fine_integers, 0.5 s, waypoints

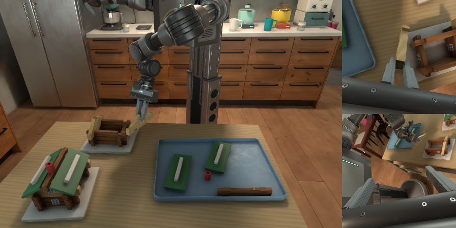R 419 -160 521, -15 79 -59, 92 -11 -38, 110. L 500 275 137, 37 14 -92, 37 -93 0, 16. Base. Camera 878 1036 639, -50 -70 -51, -81 58 -2
41945,-16040,52127,-18131,-13309,-4905,11000,49951,27532,13695,-29526,-5668,-6052,1562,0,0,0

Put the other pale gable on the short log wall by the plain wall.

41911,-16014,52156,-18128,-13309,-4905,11000,54524,22630,14710,-27341,-10849,-5585,0,2,1,-2
